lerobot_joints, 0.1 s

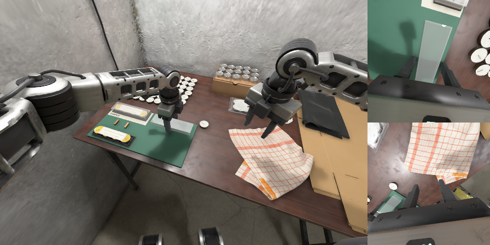R joints 63 61 -63 119 -99 99 -67, 378 -252 889, 0 0 -100, -85 -52 0, 50. L joints 79 2 -99 55 86 -76 118, 523 1 777, 0 0 -100, 90 -43 0, 64. Torso joints 365. Base. Head -6 49. Camera 118 -8 1236, 66 -7 -75, -10 -100 0
{"right_j1.pos": 63.4, "right_j2.pos": 60.7, "right_j3.pos": -62.8, "right_j4.pos": 119.2, "right_j5.pos": -99.2, "right_j6.pos": 99.2, "right_j7.pos": -66.9, "right_grip.pos": 46, "left_j1.pos": 78.9, "left_j2.pos": 2.2, "left_j3.pos": -99.4, "left_j4.pos": 54.7, "left_j5.pos": 86.3, "left_j6.pos": -75.6, "left_j7.pos": 118.4, "left_grip.pos": 58, "t1.pos": 365.5, "forward.pos": 0.0, "left.pos": 0.0, "turn_left.pos": 0.0, "pan.pos": -5.7, "tilt.pos": 48.8}

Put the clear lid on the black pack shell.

{"right_j1.pos": 63.4, "right_j2.pos": 60.7, "right_j3.pos": -62.8, "right_j4.pos": 119.3, "right_j5.pos": -99.2, "right_j6.pos": 99.2, "right_j7.pos": -66.9, "right_grip.pos": 46, "left_j1.pos": 79.0, "left_j2.pos": 2.3, "left_j3.pos": -99.4, "left_j4.pos": 54.8, "left_j5.pos": 86.4, "left_j6.pos": -75.7, "left_j7.pos": 118.4, "left_grip.pos": 42, "t1.pos": 365.4, "forward.pos": -0.2, "left.pos": 0.0, "turn_left.pos": 0.0, "pan.pos": -5.7, "tilt.pos": 48.8}
